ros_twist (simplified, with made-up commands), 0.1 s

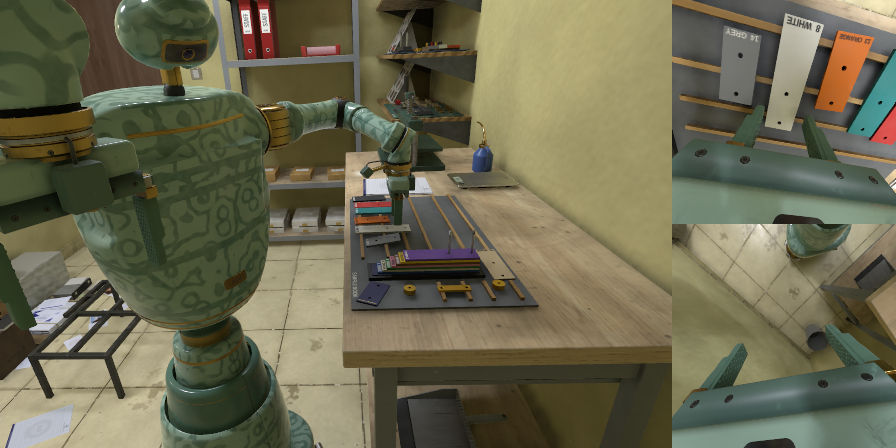R 386 -334 283, 0 0 -100, 0 100 0, 110. L 320 433 55, -1 0 -100, -54 84 1, 54. Base. Camera 753 -461 463, -53 75 -40, 82 56 -5

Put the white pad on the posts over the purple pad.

right_twist: {linear: {x: 0.000, y: 0.000, z: 0.000}, angular: {x: 0.00, y: 0.00, z: 0.00}}
right_gripper: {position: 0.110}
left_twist: {linear: {x: 0.001, y: 0.001, z: -0.011}, angular: {x: 0.00, y: 0.00, z: 0.00}}
left_gripper: {position: 0.054}
cmd_vel: {linear: {x: 0.000, y: 0.000}, angular: {z: 0.00}}
